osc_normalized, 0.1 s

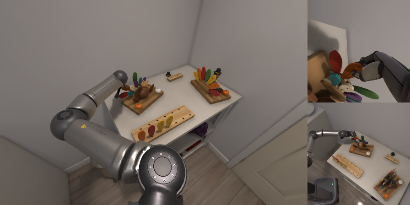R 379 -640 988, -21 -51 -83, 90 -43 3, 1, tips 13 31 105, 20 45 106, 6 45 106, -8 36 46. Base. Head -78 45. Camera 68 -82 1455, 15 -69 -71, -98 -21 0

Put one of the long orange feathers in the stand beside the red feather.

[-0.004, -0.005, -0.006, 0.000, 0.000, 0.000, 1.00, 0.000, 0.000, 0.000, 0.000, 0.000, 0.000, 0.000, 0.000, 0.000, 0.000, 0.000, 0.000, 0.000, 0.000, 0.000, 0.000, 0.000]
